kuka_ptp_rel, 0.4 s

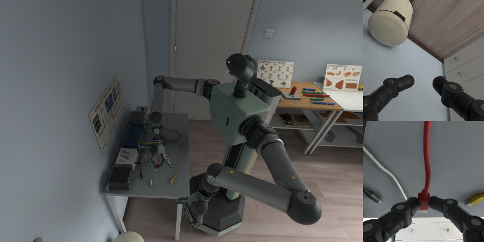R joints 90 41 -110 112 -43 -8 -5, 507 -62 56, 18 43 -89, -94 34 -2, 8, tips 0 -13 144, 23 88 141, 0 12 146, -23 89 140. L joints 110 71 -116 133 -73 -25 75, 474 343 139, 42 11 -90, -26 97 -1, 22, tips 0 20 145, 23 -102 129, 0 -19 146, -23 -102 129. Torso joints 675. Base. Camera 684 653 1016, -33 -71 -63, -92 38 5

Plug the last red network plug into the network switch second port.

R: PTP_REL {A1 3.78, A2 5.94, A3 0.23, A4 9.61, A5 -4.24, A6 -8.38, A7 18.32}
R: GRIP(0.4)
R: SET_thumb({thumb_x 0.0, thumb_y -4.4, thumb_z 3.1})
R: SET_index({index_x 0.0, index_y -0.1, index_z -0.2})
R: SET_middle({middle_x 0.0, middle_y 6.7, middle_z 6.8})
R: SET_ring({ring_x 0.0, ring_y -4.3, ring_z 2.2})
L: PTP_REL {A1 -1.11, A2 0.14, A3 1.34, A4 -0.05, A5 -0.47, A6 -0.07, A7 -0.05}
L: GRIP(22.0)
